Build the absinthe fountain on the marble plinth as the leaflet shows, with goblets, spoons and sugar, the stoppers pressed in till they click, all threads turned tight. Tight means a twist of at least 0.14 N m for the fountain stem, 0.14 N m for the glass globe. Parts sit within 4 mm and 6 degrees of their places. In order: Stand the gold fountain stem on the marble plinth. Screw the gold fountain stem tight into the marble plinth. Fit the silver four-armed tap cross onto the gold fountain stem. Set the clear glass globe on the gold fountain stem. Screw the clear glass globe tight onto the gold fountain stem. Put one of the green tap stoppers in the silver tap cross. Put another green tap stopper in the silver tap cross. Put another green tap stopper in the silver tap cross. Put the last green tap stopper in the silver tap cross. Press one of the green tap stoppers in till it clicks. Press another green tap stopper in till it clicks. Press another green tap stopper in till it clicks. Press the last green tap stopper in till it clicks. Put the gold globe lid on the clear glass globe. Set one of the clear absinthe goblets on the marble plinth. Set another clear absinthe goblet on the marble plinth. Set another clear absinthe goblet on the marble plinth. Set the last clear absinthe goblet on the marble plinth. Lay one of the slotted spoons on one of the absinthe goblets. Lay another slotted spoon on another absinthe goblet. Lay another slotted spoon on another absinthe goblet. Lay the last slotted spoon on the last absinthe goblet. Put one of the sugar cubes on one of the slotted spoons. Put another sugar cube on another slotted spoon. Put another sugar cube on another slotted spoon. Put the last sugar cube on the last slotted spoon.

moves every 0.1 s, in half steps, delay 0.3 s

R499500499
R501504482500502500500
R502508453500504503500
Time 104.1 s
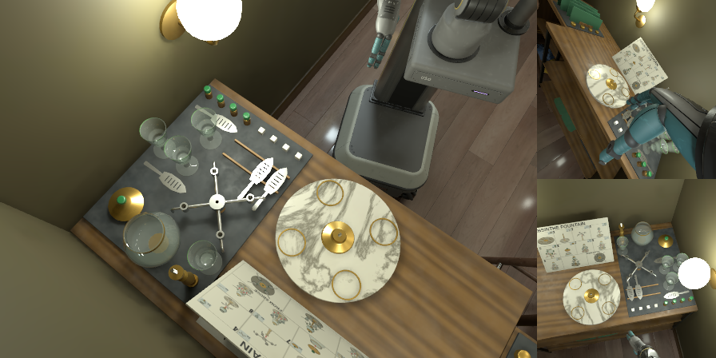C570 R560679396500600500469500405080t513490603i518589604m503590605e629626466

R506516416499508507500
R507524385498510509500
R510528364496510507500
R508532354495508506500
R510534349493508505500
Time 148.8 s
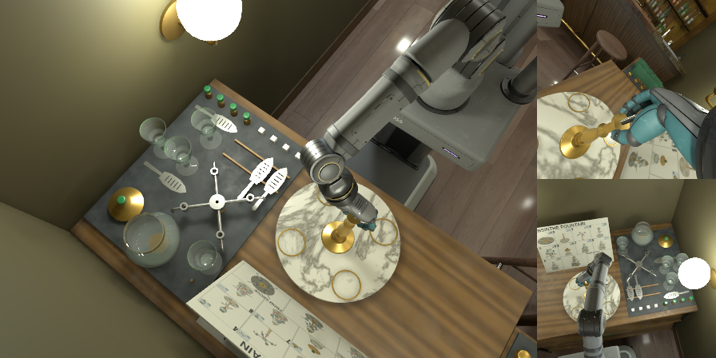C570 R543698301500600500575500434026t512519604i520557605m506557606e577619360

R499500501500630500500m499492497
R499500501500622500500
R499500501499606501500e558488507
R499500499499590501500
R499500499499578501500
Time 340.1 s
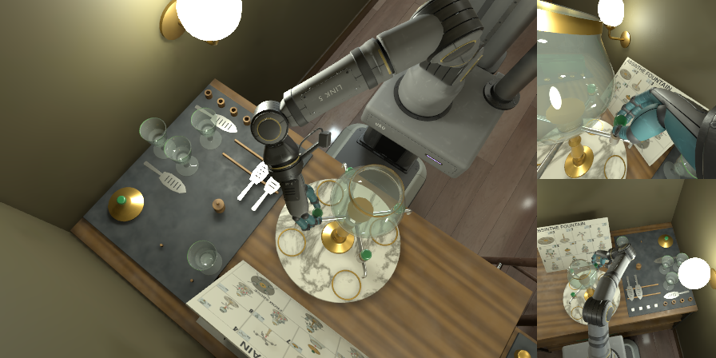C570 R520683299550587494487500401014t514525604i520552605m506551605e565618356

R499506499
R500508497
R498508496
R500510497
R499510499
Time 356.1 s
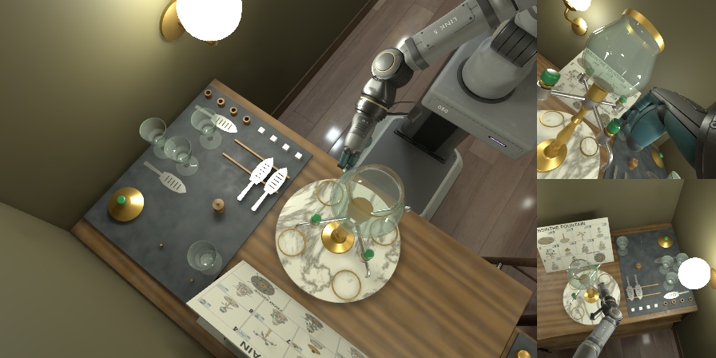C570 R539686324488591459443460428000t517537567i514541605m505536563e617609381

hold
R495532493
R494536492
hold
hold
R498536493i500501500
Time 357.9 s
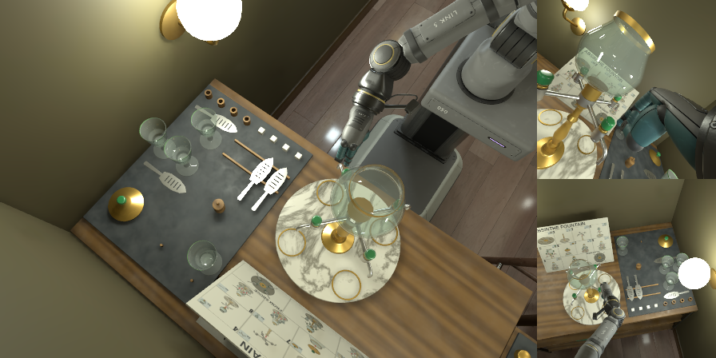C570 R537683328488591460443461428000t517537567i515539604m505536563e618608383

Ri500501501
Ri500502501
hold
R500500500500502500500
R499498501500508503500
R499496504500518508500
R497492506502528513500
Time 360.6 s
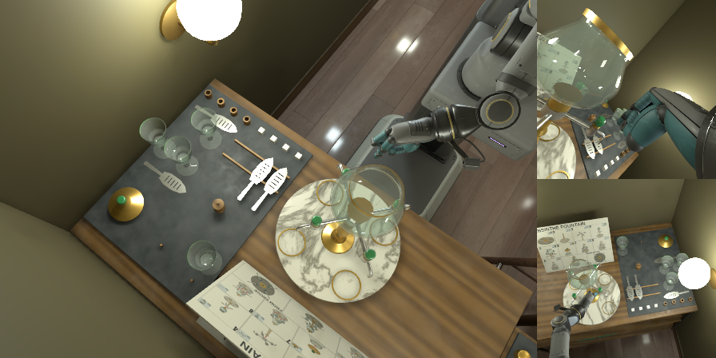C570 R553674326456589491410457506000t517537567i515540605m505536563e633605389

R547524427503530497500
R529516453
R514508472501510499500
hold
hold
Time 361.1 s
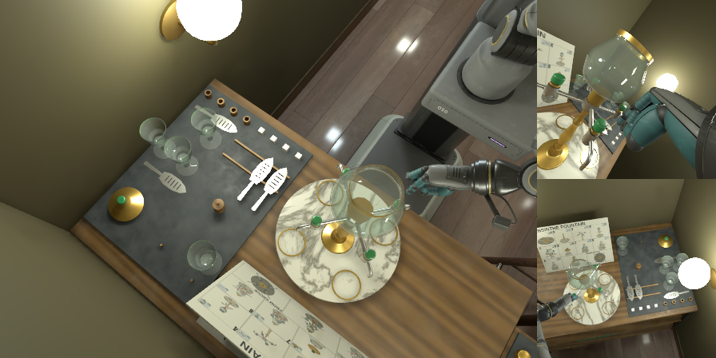C570 R569681309457590500415460533000t517537567i515540605m505536563e628610369

hold
R499500501
hold
hold
hold
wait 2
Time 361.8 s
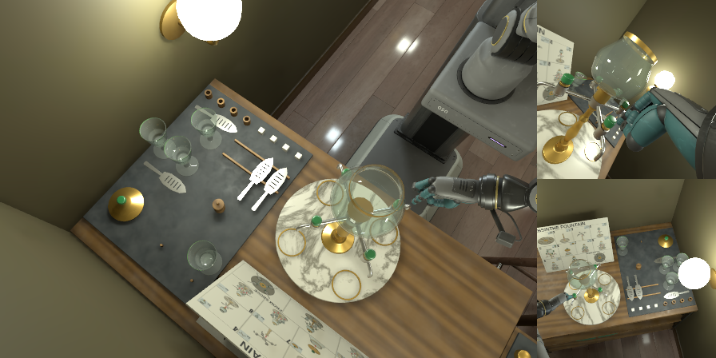C570 R571682306458591502416460536000t517537567i515540605m505536563e628613365

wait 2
R479504502
R462510503
R459520503
R470526500
R483528501
R492526500
R493524502
R493528499
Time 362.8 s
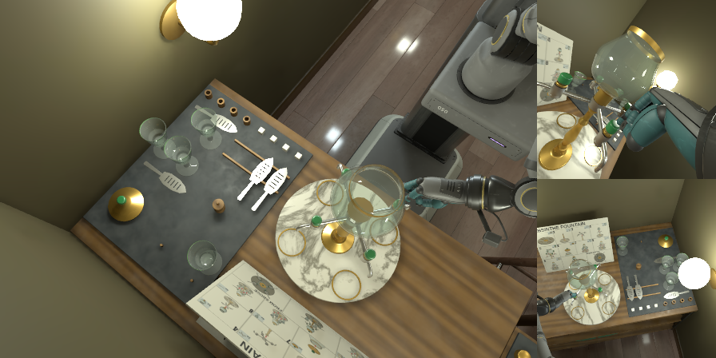C570 R566684306458591502416460536000t517537567i515540605m505536563e626614364

hold
R493526499
Ri499500500
hold
hold
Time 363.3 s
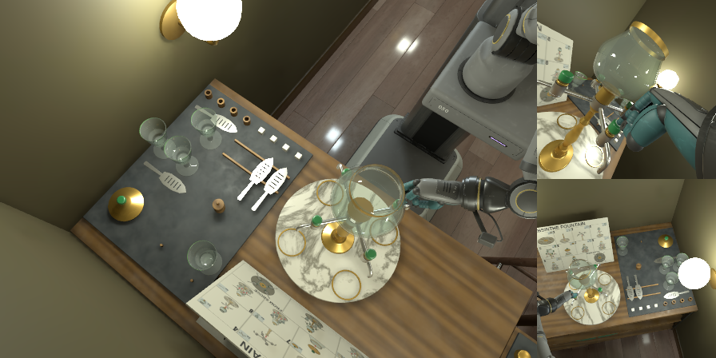C570 R565686306457590502416459536000t517537567i515540605m505536563e625614362

R490530502i500501500
R489536501
Ri499502501
Ri499502501
hold
R489536501i499502501
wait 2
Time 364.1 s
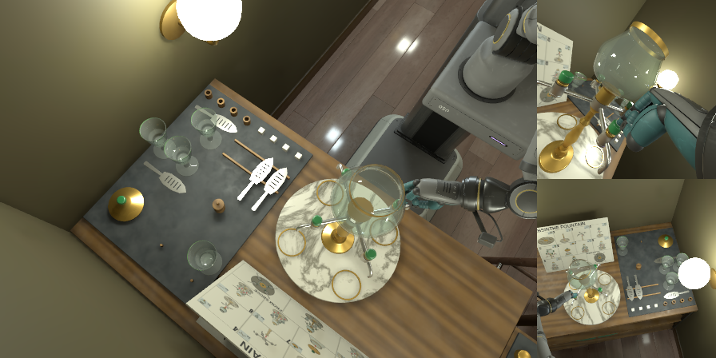C570 R565686306457590502416459537000t517537567i514540604m505536563e625615362

R492512500i499501500
R501490501
R529474504503500497500
R560460506506498500500i499501500
R577460492514498502500i500501500
R571472478524498503500i500501500
R544484470527500500500i500501500
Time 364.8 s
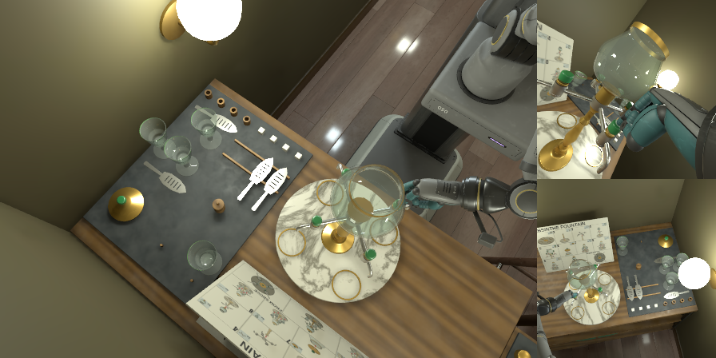C570 R565686306458591503416460536000t517537567i515539604m505536563e626614363

R519490474525502499500i500501500
R501492484i500501500
Ri500501500
Ri499500500
R497500500i499500500
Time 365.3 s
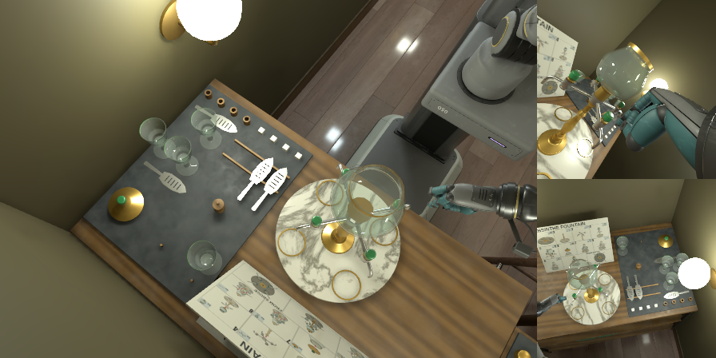C570 R577679303457589515416455530000t517537568i515538604m505536563e629615361

Ri500501501
Ri500502501
Ri500503501 B504500500
B516501501
B531503501
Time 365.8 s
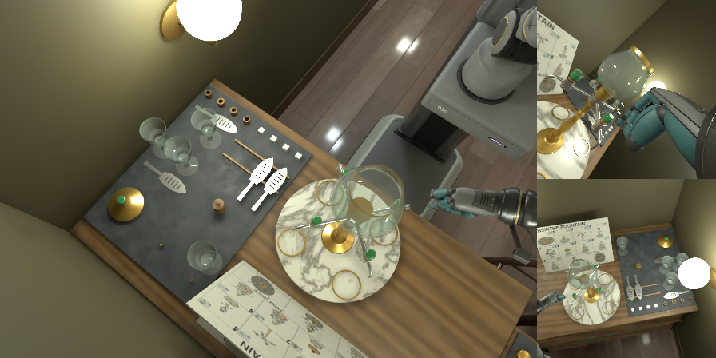C570 R577679302457589518416454529000t517537568i515538604m505536563e628616359

B545504501
B552505502
B553505502
B548504502
B537503501
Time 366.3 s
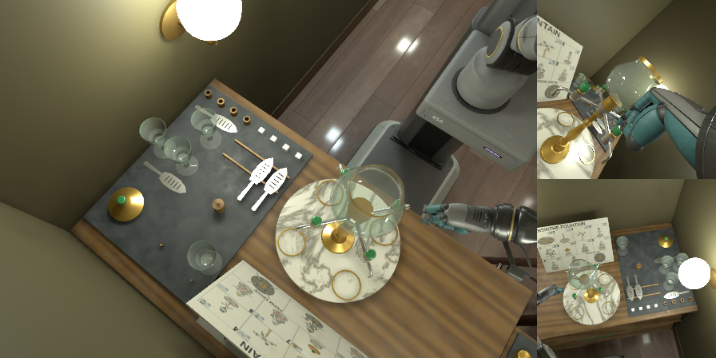C570 R571679292457589518416454528000t517537567i515539604m505536563e622616349

B521502501
hold
hold
hold
hold
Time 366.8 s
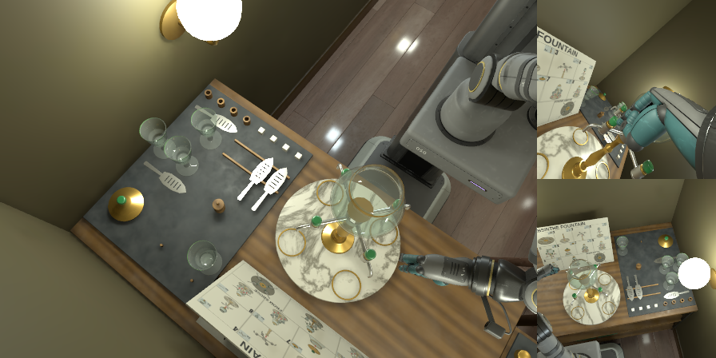C570 R559679271458589518416454528000t517537567i515539604m505536563e610616330

hold
hold
hold
R483496501506500500500
R467494500513502498500
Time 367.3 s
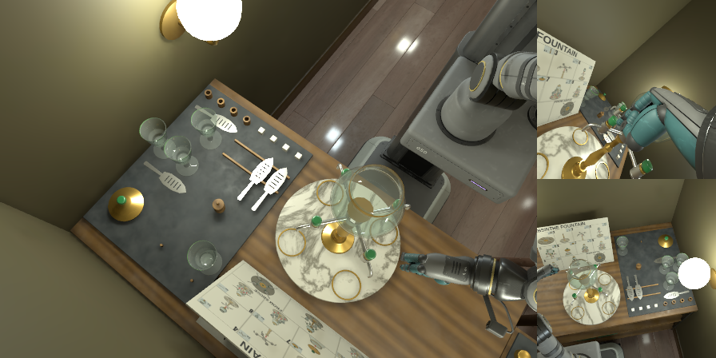C570 R560679272457589517416454528000t517537567i515539604m505536563e611616330

R448498504521504498500
R439508507525504496500
R447514508524504497500
R462518509518502498500
R478514507511502499500
R489510503
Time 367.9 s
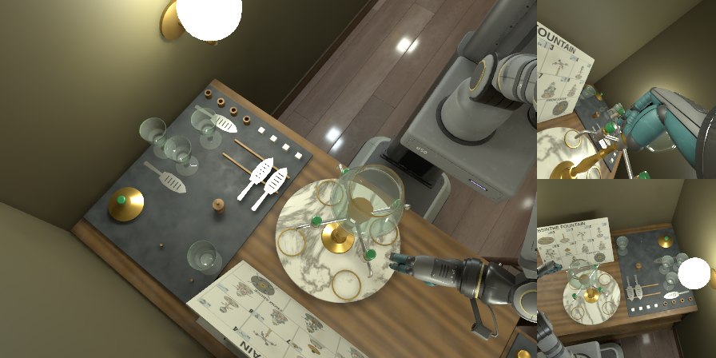C570 R554679273459587526416453525000t517537567i515539604m505536563e608618328

R494504500503500500500
hold
hold
R499500501
hold
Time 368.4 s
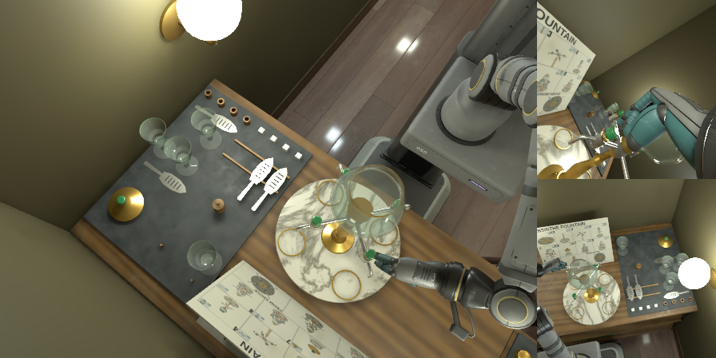C570 R549681274460585534415451522000t517537567i515539604m505536563e606621325

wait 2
R495506520
R493512534
R492520536
R493524526
R495528514
R495526509
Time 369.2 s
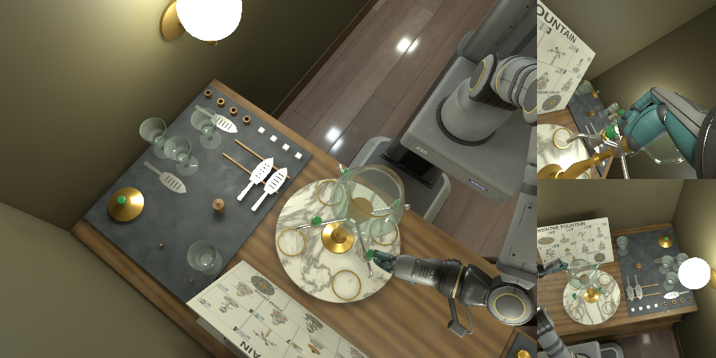C570 R548682277460585535415451521000t517537567i515539604m505536563e606620326

R496524504
R495526506i499502500
hold
Ri499501500
hold
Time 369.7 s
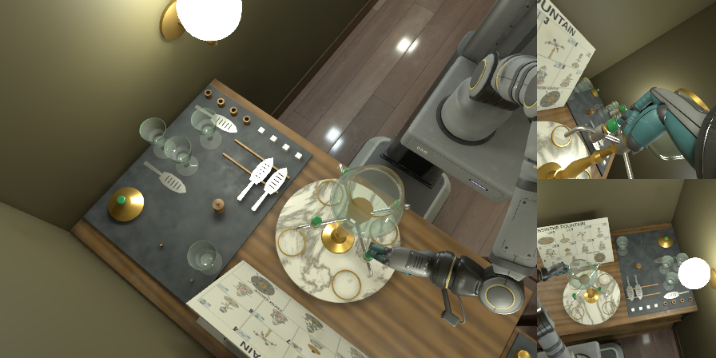C570 R548686280459585534416451522000t517537567i515540605m505536563e606619327

hold
R492526506
R493532505
hold
R492532506
hold
